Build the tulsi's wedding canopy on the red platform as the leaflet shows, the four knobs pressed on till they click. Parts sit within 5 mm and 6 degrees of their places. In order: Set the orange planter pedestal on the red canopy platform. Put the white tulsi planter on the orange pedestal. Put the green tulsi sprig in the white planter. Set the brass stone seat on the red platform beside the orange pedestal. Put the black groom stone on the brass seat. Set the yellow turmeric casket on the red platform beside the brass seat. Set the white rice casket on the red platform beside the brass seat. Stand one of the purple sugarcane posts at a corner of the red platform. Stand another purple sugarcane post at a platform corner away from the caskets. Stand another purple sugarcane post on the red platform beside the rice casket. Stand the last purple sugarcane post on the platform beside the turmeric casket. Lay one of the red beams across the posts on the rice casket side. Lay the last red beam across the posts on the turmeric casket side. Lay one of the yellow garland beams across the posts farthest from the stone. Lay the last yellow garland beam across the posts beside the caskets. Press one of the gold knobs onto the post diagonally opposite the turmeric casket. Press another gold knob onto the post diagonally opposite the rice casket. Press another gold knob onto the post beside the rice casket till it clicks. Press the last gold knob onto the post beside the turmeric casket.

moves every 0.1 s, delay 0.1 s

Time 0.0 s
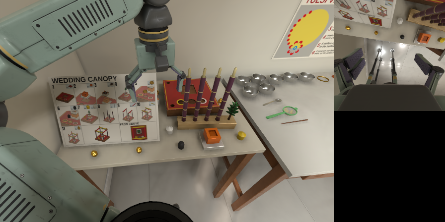C545 R494561330501600500597499524120e427531279 E486544

hold
R500497500
R500491500e500492500
R500486500e500485500
R500486500e499485500
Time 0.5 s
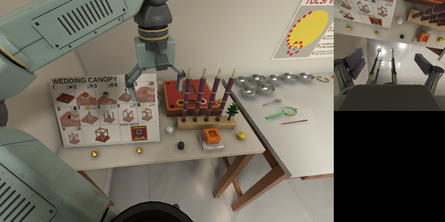C545 R494560330501600500597499524120e427532279 E486544

R500493500e499492500
hold
hold
hold
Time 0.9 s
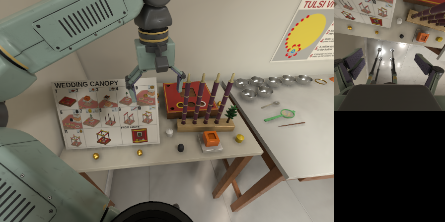C545 R494561330501600500597499524120e427531279 E486544

hold
R508507502
R516515504500501501500
R525524506
R531529508500502500460
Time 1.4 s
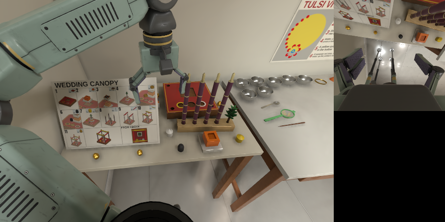C545 R497564331500600500597500524120e428531281 E486544

R537536509500503500460e514515535
R543542509500503500460e518521542
R546545508500504499464
R546544506501504499500
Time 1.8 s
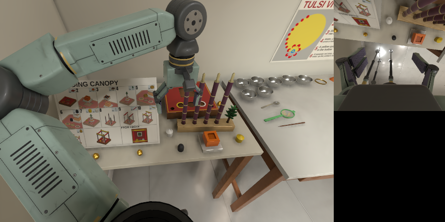C545 R512579335499600499598501521107e434536295 E486544

R546544505501504500500
R548546506501504500500
R546544506501504499500
R542541506500503499500
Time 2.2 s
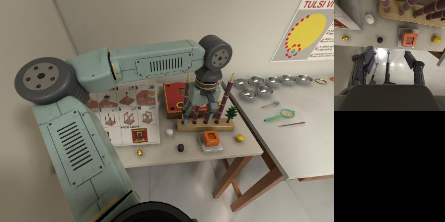C545 R532597337499600500599501515079e447541310 E486544

R537536505500502499500
R530530505501502499500
R520520504
R512512503
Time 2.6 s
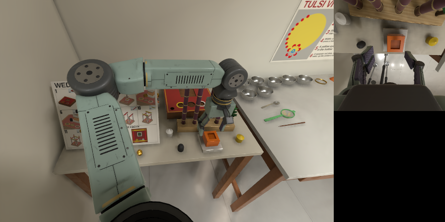C545 R548614339499600500599501511079e461548321 E486544

R507507501
R503504501
hold
hold
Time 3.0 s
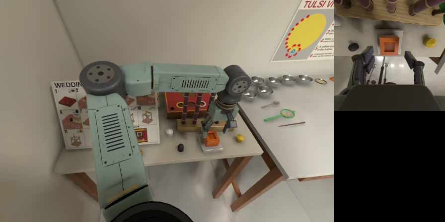C545 R551617340500600500599500511079e463549322 E486544

hold
R500509501
R500519502499501500500
R500524502
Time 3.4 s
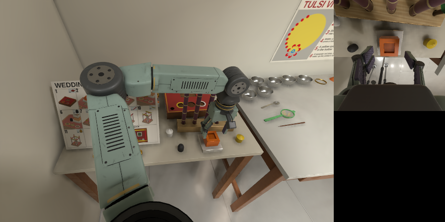C545 R551619340500600500599500511079e463550322 E486544

R500522502
R500519501
R500517502
R500514502
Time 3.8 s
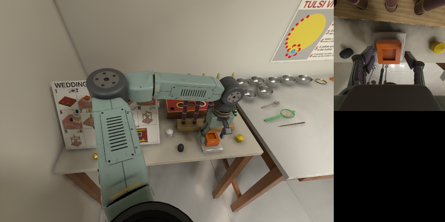C545 R551628341500600499600500510079e463554324 E486544

R500512501
R500507500
hold
hold
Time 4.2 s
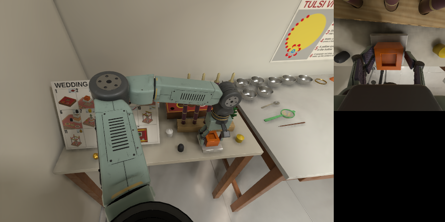C545 R551632341500600499600500510079e463557325 E486544

R499500500500500500469
hold
R500500500
hold
hold
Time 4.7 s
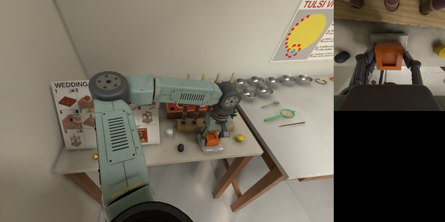C545 R551632341500600499600500510065e463557325 E486544

hold
hold
hold
hold
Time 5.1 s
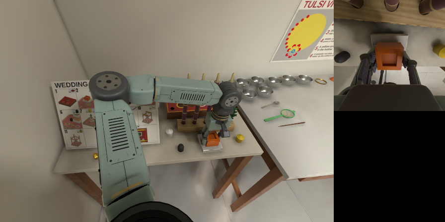C545 R551632341500600499600500510056e463557325 E486544

hold
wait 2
R501491500
R502482499500498500500
R508472497501496499500
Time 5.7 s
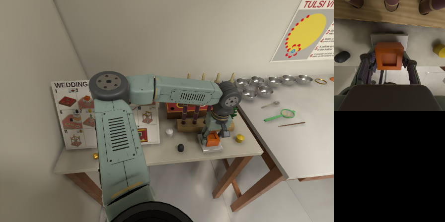C545 R551631341500600499600500510056e463556324 E486544

R516467495501494500500
R526464492500491500500
R535464490500488500500
R540465491500486500500
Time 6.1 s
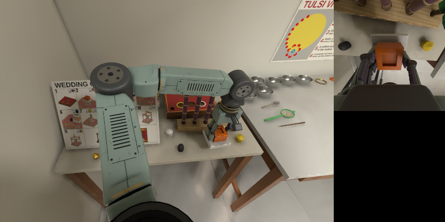C545 R557619339500600500598500519056e468550325 E486544

R543465494501484500500e540493507
R542466502501483500500e540496506
R541466509500483499500
R538467520500483499500
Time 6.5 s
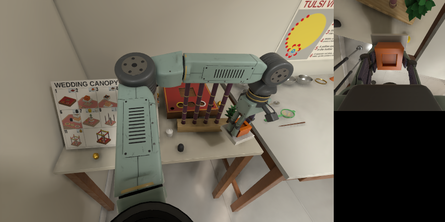C545 R574604337500600500592500540056e485545327 E486544

R535471528501484499500
R532476536501485500500
R529480540501486500500
R525484540501488500500
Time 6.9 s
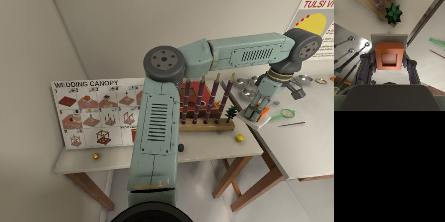C545 R589593348500600499580501560056e502542326 E486544

R521488537501491499500
R516492530501494499500
R511495522
R505497512502499500500
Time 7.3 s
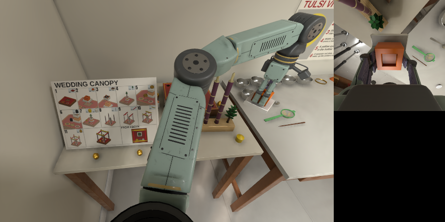C545 R598588362500600499571501571056e518543324 E486544

R501498505
hold
R499498501500500500500
hold
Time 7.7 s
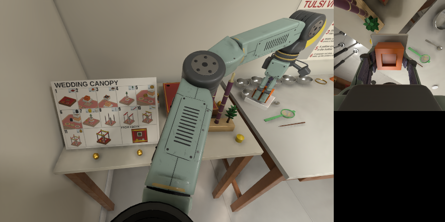C545 R600587366500600500570499571056e522543323 E486544

hold
R500499499 B501500501
B507497506
B518492515
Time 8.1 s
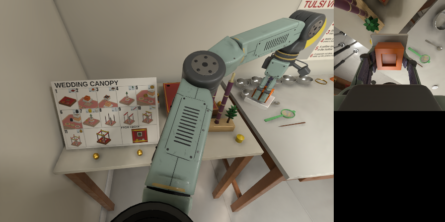C545 R600587366500600500570500571056e522543323 E486544

B531486526
B543481537
B552477544
B557475549
